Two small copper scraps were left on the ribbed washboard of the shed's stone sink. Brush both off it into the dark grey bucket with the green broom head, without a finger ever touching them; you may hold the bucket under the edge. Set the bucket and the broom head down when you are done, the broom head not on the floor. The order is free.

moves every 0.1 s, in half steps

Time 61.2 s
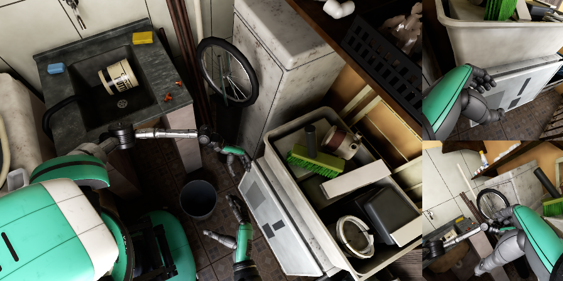C564 R503678278434537565558470576096t515488623i521606624m504606625r487607622l472604602e476727187 L527741332521571432405499469047t515484625i521423626m504422625r488422622l472420609e409712362

L521592430522516502500e541524469
L514596432523514500500
L505596437523512498500
L491600441522512495500
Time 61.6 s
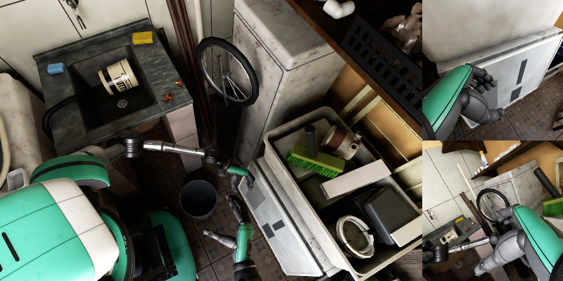C564 R503678278434537565558470576096t515488623i521606624m504606625r487607622l472604602e476727187 L530763317514581443402503480047t515484625i521422626m504422625r488422622l472420609e416717355

L476602447520510491500
L461602456520510488500
L448600466520508485500
L436596477520506485500
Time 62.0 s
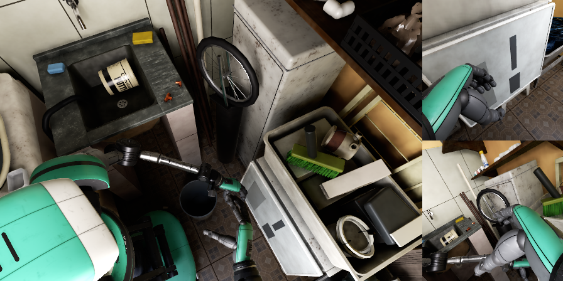C564 R503678278434537565558470576096t515488623i521606624m504606625r487607622l472604602e476727187 L522784309518587454402514488047t515484625i521422626m504422625r488422622l472420609e411724349

L423592487518504484500
L414584498517502485500
L407578504515502484500
L404570510515500484500
